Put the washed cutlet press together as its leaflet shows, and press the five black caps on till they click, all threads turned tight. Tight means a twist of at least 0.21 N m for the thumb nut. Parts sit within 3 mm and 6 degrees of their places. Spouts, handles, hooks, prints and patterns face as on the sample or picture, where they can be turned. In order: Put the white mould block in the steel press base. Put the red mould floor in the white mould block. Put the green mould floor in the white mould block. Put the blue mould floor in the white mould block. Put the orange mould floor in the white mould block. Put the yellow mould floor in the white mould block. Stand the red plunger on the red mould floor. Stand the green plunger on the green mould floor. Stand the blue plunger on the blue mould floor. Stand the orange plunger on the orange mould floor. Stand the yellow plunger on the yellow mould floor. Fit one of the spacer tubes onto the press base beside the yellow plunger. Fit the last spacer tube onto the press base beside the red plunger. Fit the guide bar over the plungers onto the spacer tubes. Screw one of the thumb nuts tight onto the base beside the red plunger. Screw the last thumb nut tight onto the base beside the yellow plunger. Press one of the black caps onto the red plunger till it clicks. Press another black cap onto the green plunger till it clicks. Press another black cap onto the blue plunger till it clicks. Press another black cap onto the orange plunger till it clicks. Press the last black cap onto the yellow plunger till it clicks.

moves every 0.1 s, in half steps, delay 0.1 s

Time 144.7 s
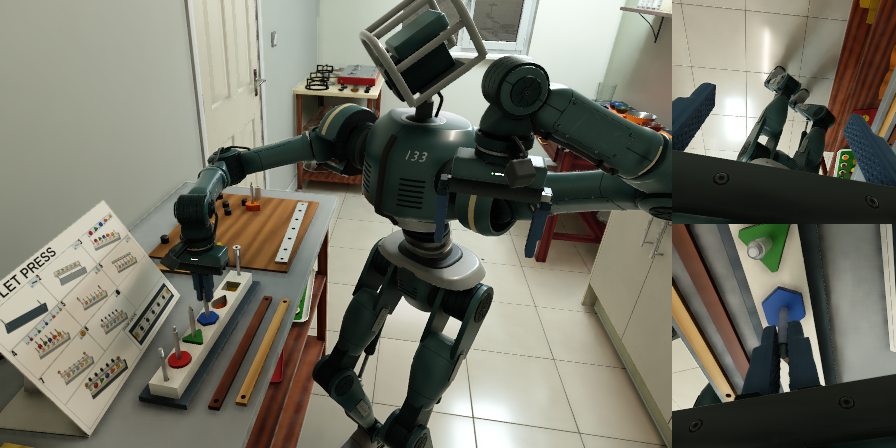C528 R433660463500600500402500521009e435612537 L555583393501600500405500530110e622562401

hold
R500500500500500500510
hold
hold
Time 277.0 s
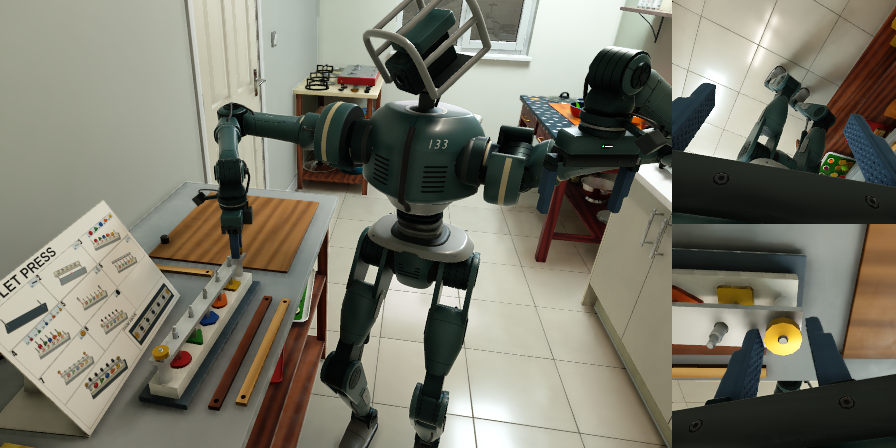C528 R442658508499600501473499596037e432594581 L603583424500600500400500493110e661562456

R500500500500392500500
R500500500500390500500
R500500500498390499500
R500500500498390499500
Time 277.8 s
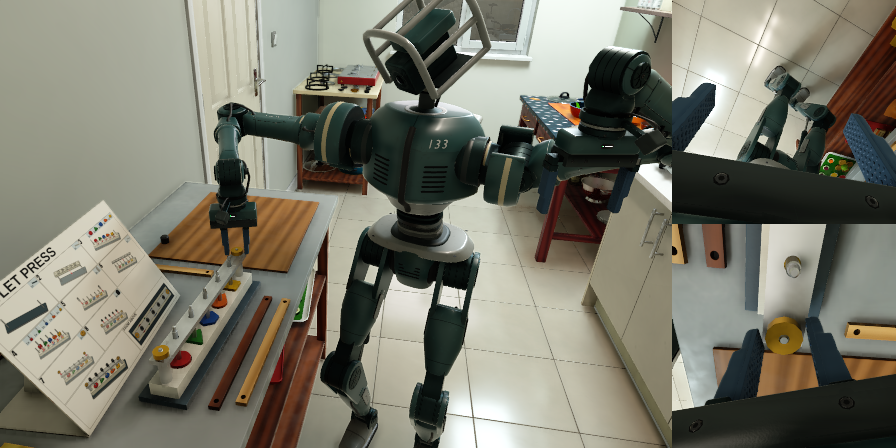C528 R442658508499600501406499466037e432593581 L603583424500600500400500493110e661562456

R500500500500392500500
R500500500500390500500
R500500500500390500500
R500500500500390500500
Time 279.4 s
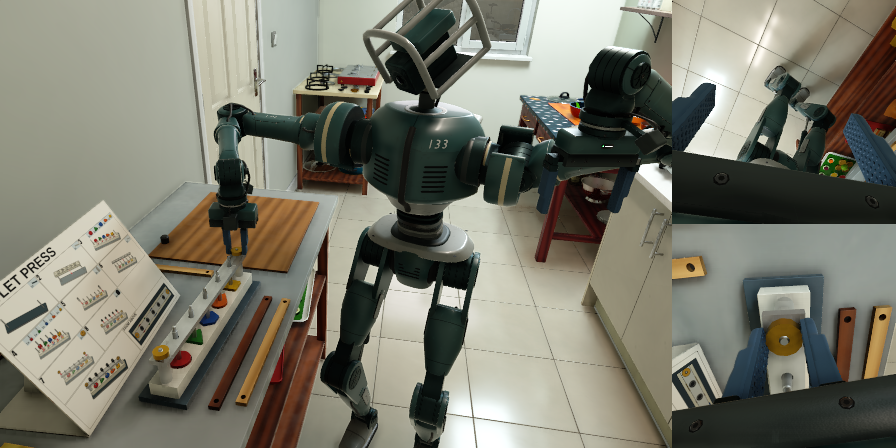C528 R442658508499600501600501497029e432594581 L603583424500600500400500493110e661562456

R500500500500502500494
hold
hold
R500500500500546500500
R500500500500590500500
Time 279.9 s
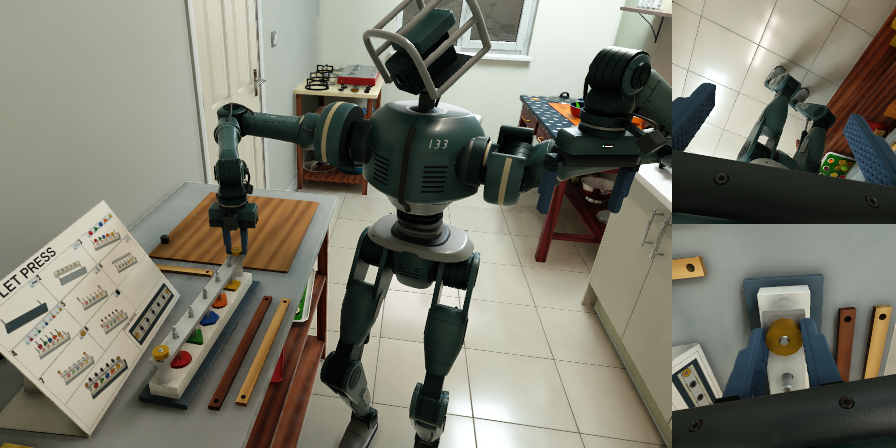C528 R442658508499600501600501493029e432594581 L603583424500600500400500493110e661562456

R500500500500608500500
R500500500500610500500
R500500500500610500500
R500500500500610500500
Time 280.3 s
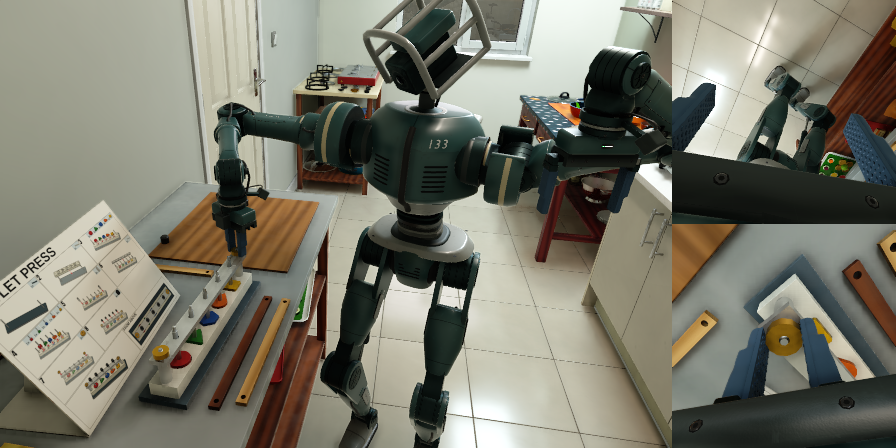C528 R442658508499600501564501423029e432593581 L603583424500600500400500493110e661562456

R500500500500610500500
R499500502500610500500
R499500502502610501500
R499500502502610501500
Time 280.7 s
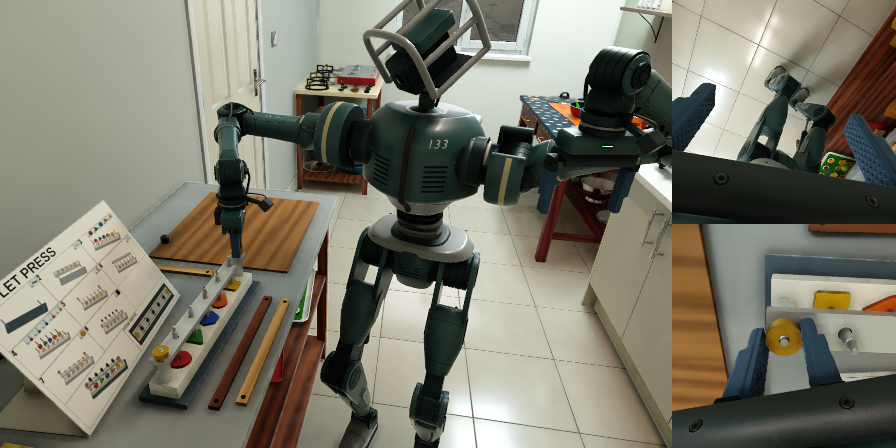C528 R442658508499600500487500401029e432593581 L603583424500600500400500493110e661562456

R499500502500610500500
R499500502500610500500
R499500502502610501500
R499500502502608501500
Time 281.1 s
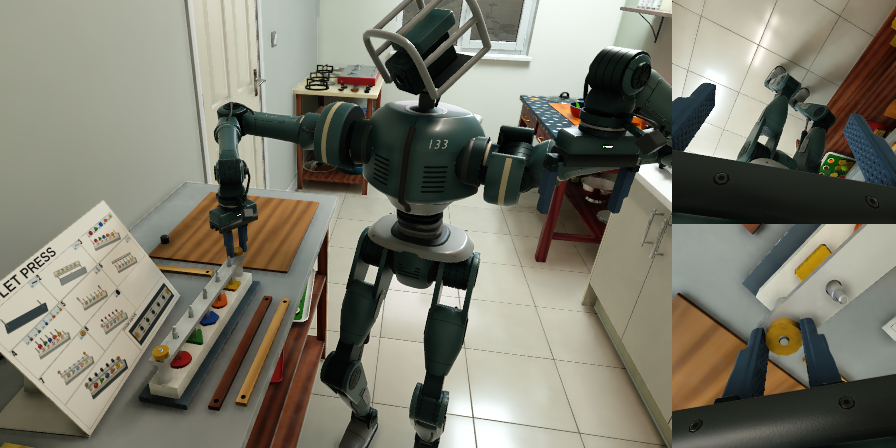C528 R442658508499600500418499442028e432593581 L603583424500600500400501493110e661562456

R500500500500608500500
R500500500500610500500
R500500500500610500500
R500500500500610500500
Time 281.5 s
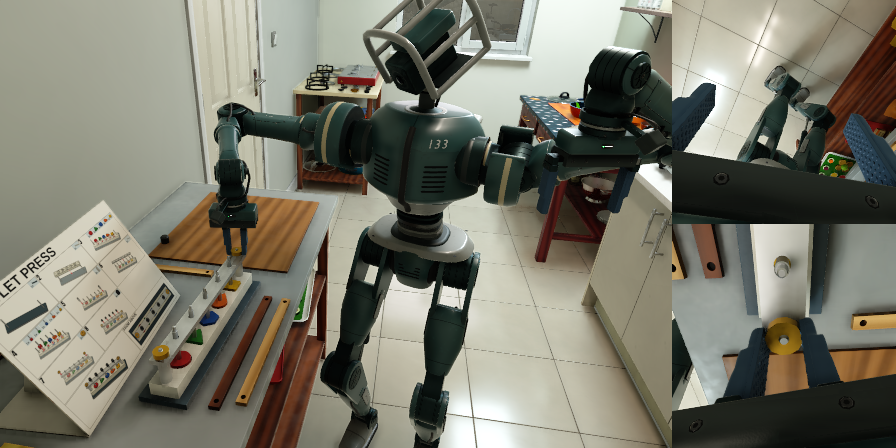C528 R442658508499600501402499520027e432594581 L603583424500600500400500493110e661562456

R500500500500610500500
R500500500500610500500
R500500500500610500500
R500500500500610500500
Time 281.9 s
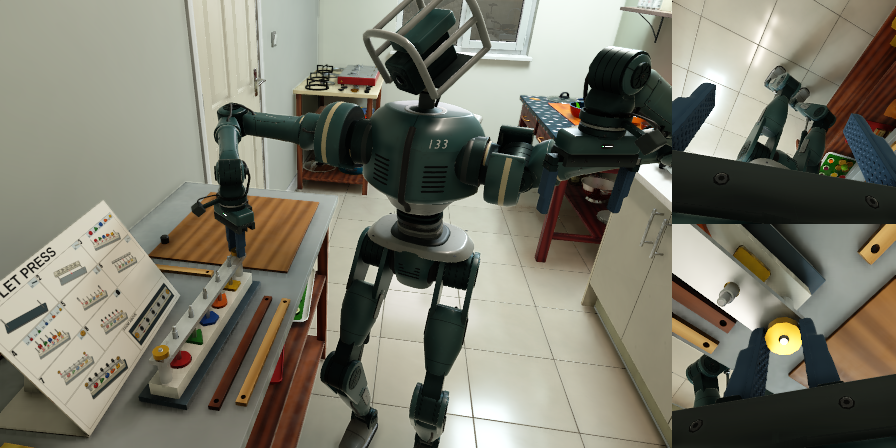C528 R442658508499600501448499586027e432593581 L603583424500600500400500493110e661562456

R499500502500610500500
R499500502500610500500
R499500502500610500500
R499500502500610500500
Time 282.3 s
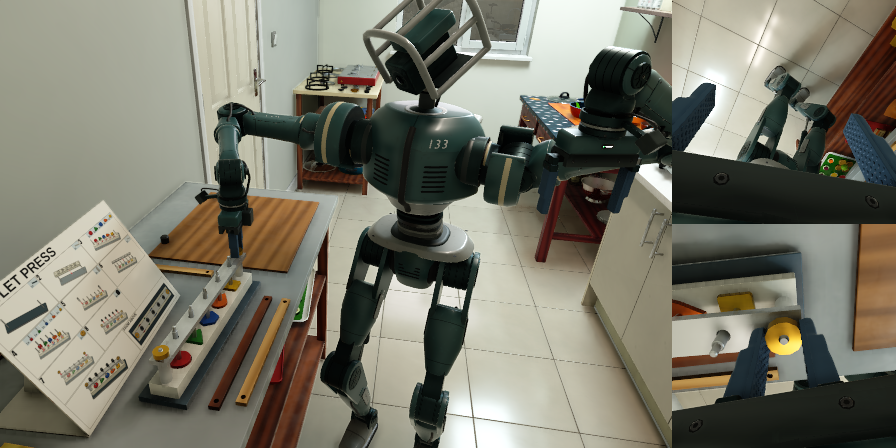C528 R442658508499600501528500596027e432593581 L603583424500600500400500493110e661562456

R499500502500610500500
R499500502500602500510
R499500502500566500500
R500500500500518500500
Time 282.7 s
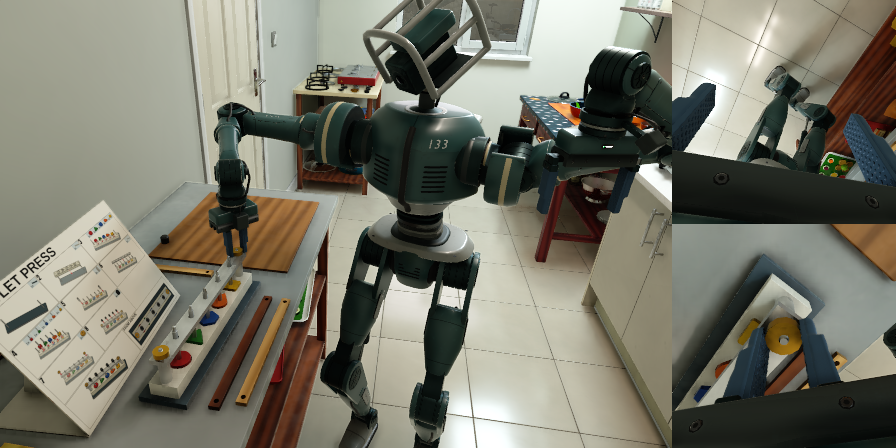C528 R442658508499600501586501551036e432593581 L603583424500600500400500493110e661562456

R503500499500458500500
R500500500500414500500
R500500500500394500500
R500500500500390500500
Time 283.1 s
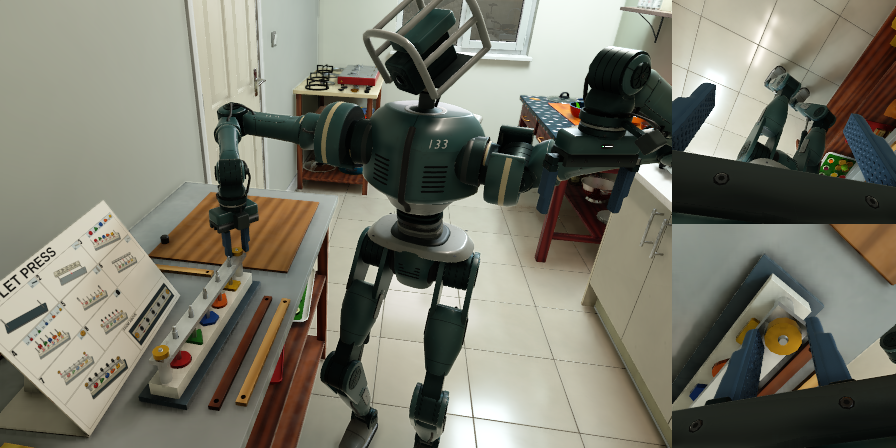C528 R442658508499600501561500579037e432593581 L603583424500600500400500493110e661562456

R500500500500390500500
R500500500500390500500
R500500500500390500500
R500500500500390500500
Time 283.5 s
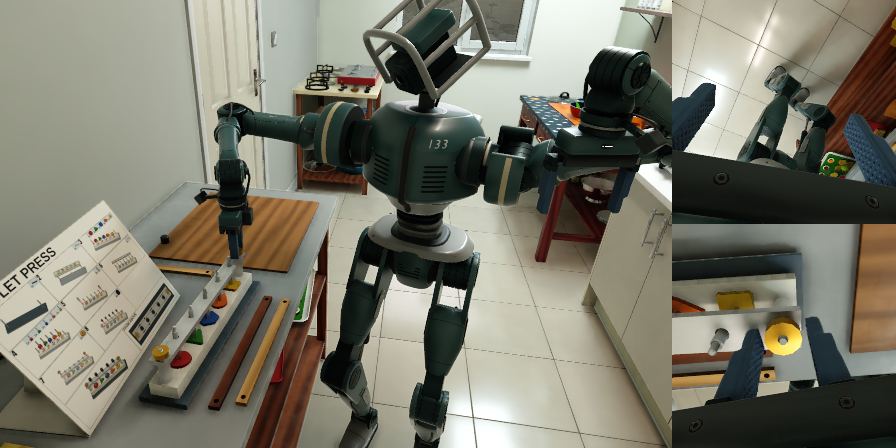C528 R442658508499600501483499599037e432593581 L603583424500600500400500493110e661562456

R500500500500392500500
R500500500500392500500
R500500500500390500500
R500500500500390500500
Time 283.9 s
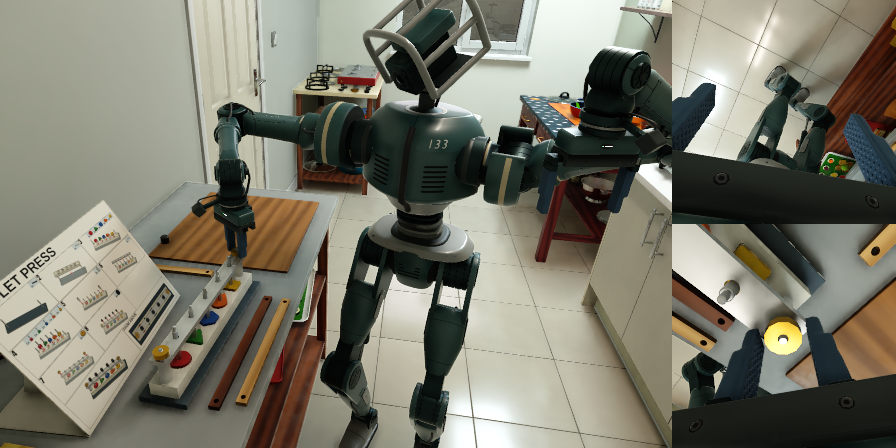C528 R442658508499600501417498555037e432593581 L603583424500600500400500493110e661562456

R500500500500390500500
R500500500500390500500
R500500500500390500500
R500500500500390500500
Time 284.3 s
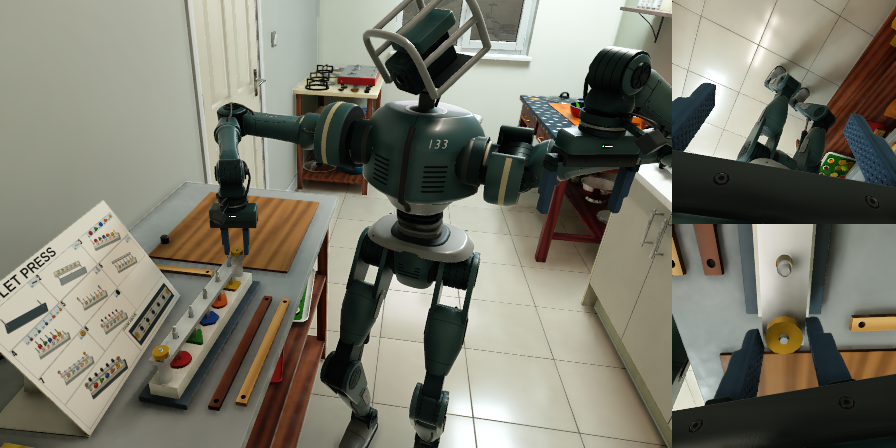C528 R442658508498600501403499476037e432593581 L603583424500600500400500493110e661562456

R500500500501390498500
R500500500501392498500
R500500500498392499500
R500500500498390499500
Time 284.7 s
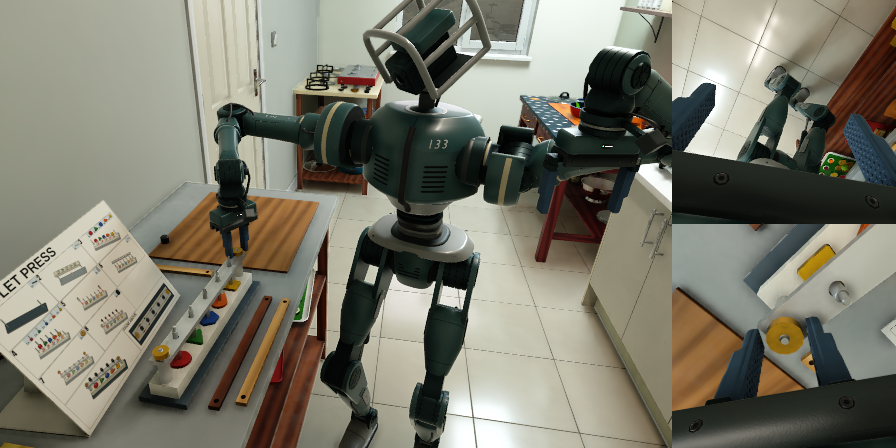C528 R442658508499600501451500413037e432593581 L603583424500600500400501493110e661562456

R500500500500390500500
R500500500500390500500
R500500500500390500500
R500500500500390500500
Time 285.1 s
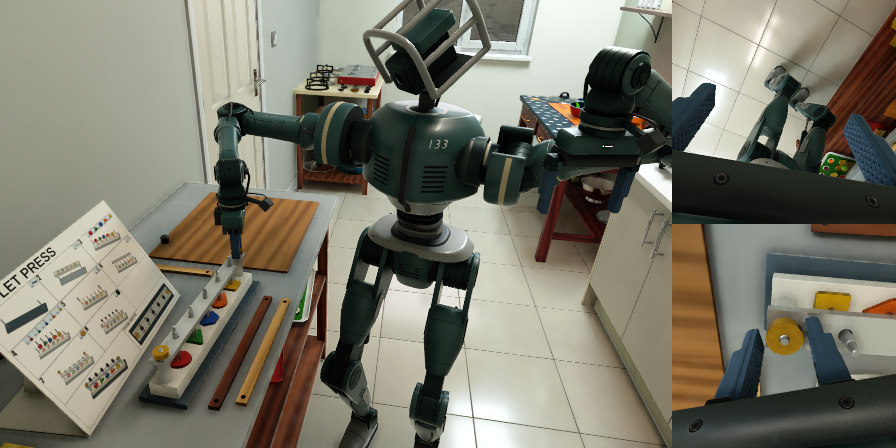C528 R442658508499600501531501405037e432593581 L603583424500600500400501493110e661562456

R500500500500392500500
R500500500500392500500
R500500500500390500500
R500500500500396500487
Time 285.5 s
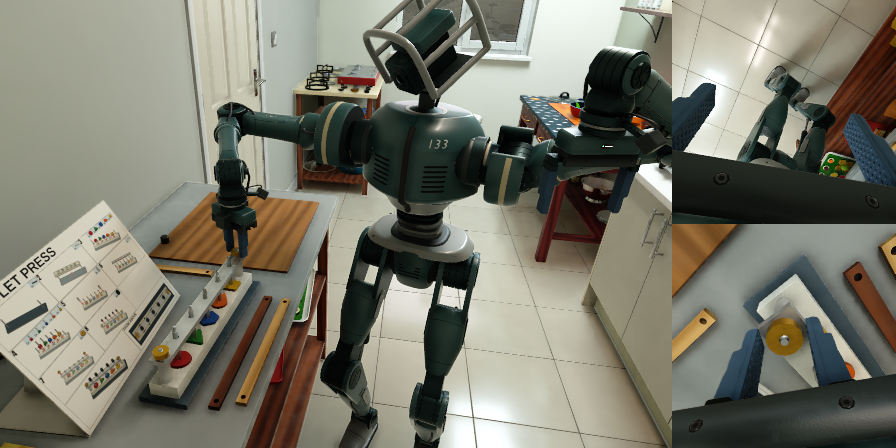C528 R442658508499600501591501458037e432593581 L603583424500600500400500493110e661562456

R500500500500434500500
R500500500500476500500
hold
R500500500500500500500
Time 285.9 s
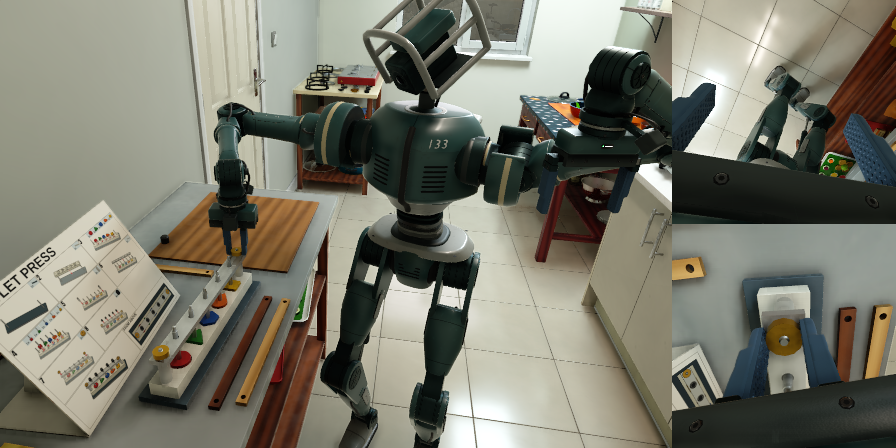C528 R442658508499600501600501497028e432593581 L603583424500600500400501493110e661562456

R500500500500500500495
hold
hold
hold
R500500500500546500500
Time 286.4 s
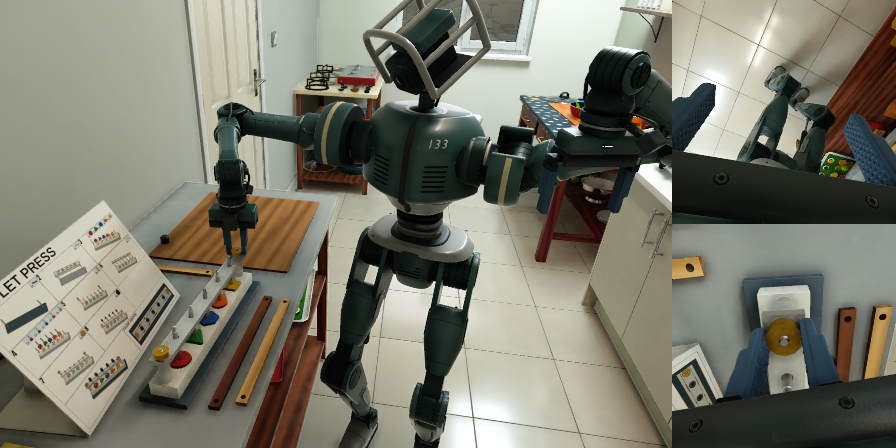C528 R442658508499600501600501497027e432593581 L603583424500600500400500493110e661562456

R500500500500592500500
R500500500500608500500
R500500500500608500500
R500500500500610500500
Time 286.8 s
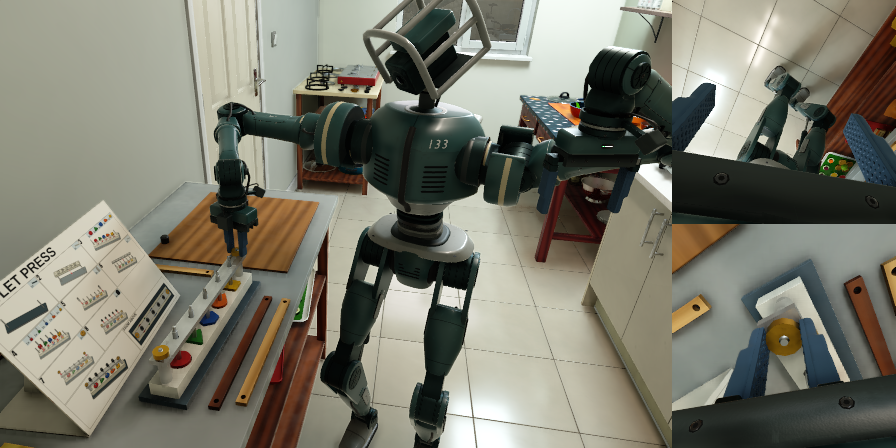C528 R442658508499600501578501438027e432593581 L603583424500600500400500493110e661562456

R500500500500610500500
R500500500500610500500
R499500502500610500500
R499500502502610501500
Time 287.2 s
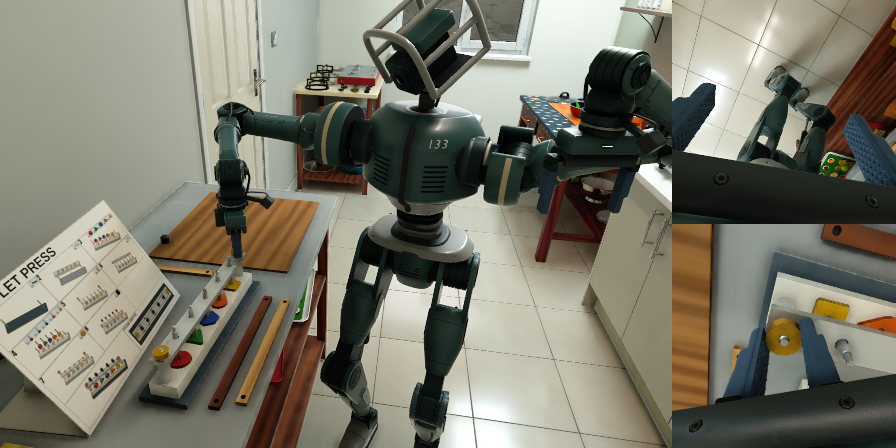C528 R442658508499600500508501400027e432593581 L603583424500600500400500493110e661562456

R499500502502610501500
R499500502500610500500
R499500502500610500500
R499500502500610500500
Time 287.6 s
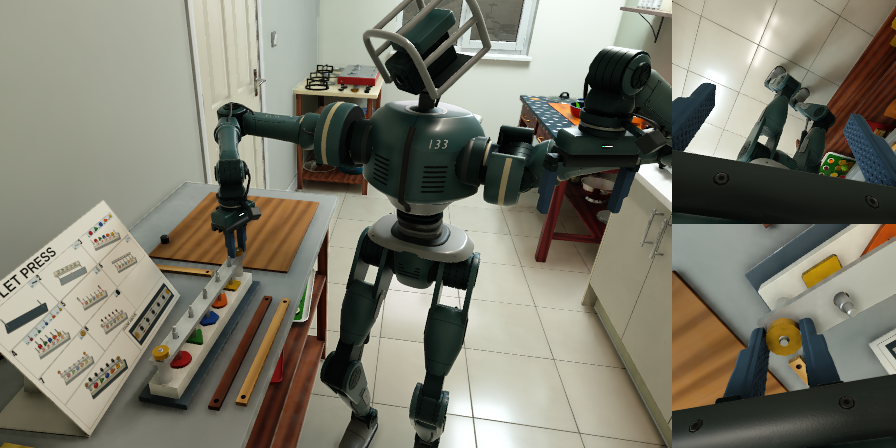C528 R442658508499600500432499427027e432593581 L603583424500600500400500493110e661562456

R499500502501610498500
R499500502501610498500
R501500503502610501500
R501500503503610499500
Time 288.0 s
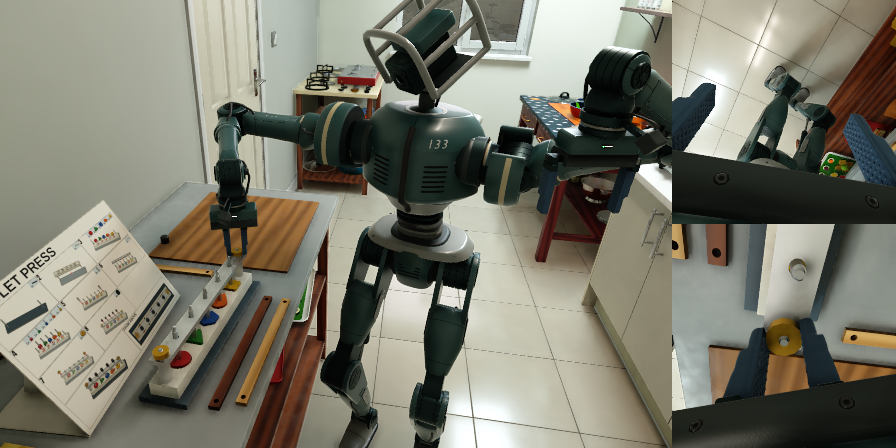C528 R442658508499600500400499500027e432593581 L603583424500600500400500493110e661562456

R501500503501610498500
R501500503500610500500
R501500503501608498500
R501498503501608498500
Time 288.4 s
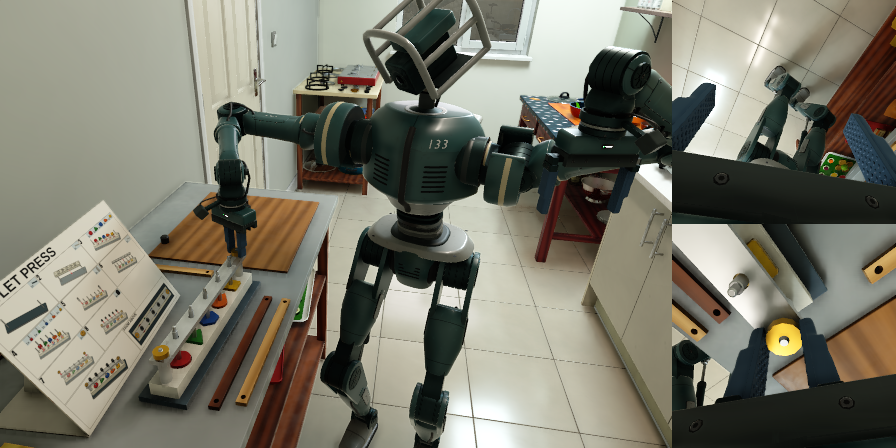C528 R442658508499600500432499573027e432593581 L603583424500600500400501493110e661562456

R501498503501610498500
R502498501501610498500
R502498501501610498500
R502498501502610501500
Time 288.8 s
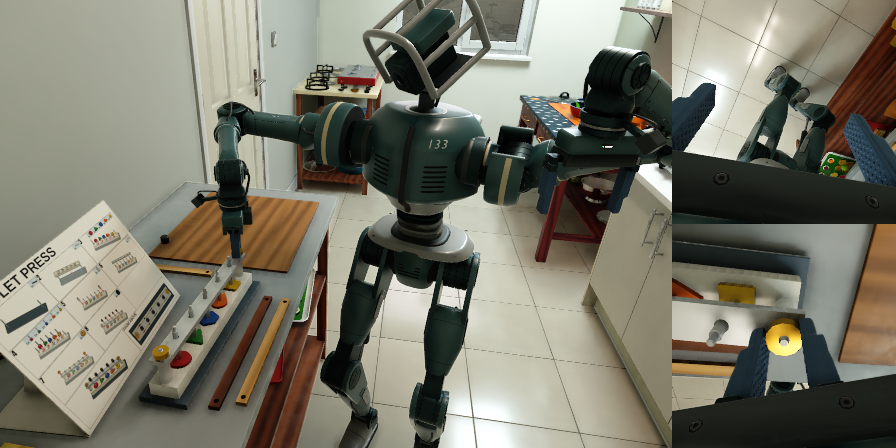C528 R442658508499600500507500600027e432593581 L603583424500600500400501493110e661562456

R500500500500464500500
hold
hold
R499500502500490500500
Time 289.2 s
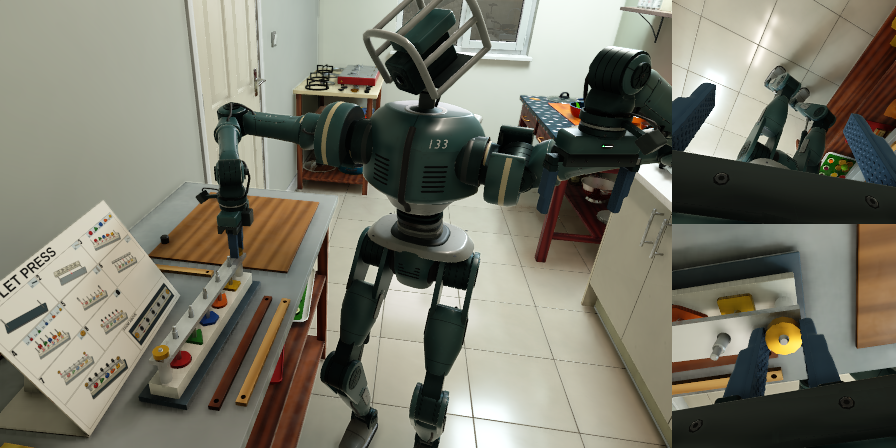C528 R442658508499600501501500600027e432593581 L603583424500600500400500493110e661562456

hold
R500500500500504500492
R500500500500512500500
R498500499500516500500
